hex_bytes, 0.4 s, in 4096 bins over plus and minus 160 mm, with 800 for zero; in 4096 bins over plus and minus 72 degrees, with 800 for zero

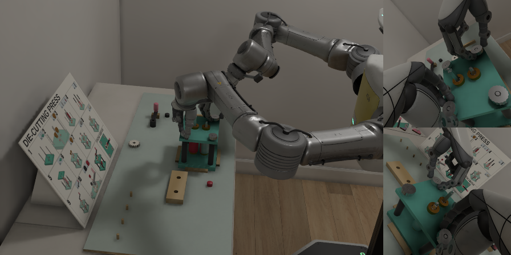R 123 819 1451, 1 100 0, -96 1 -29, 25, tips 15 31 134, 26 72 135, 6 71 136, -11 45 63. L 25 819 1342, 1 100 -2, 19 -2 -98, 25, tips 15 -31 133, 26 -72 135, 6 -72 135, -11 -45 62. Base. Camera 958, 3 51 86, 100 -5 0

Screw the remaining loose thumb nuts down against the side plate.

7E480A80A8047FD32DB898007EF7FA8008008008008157FC8007FA8198087F780980480332FBBF7FE81E80480080080080080080080080F833800800800
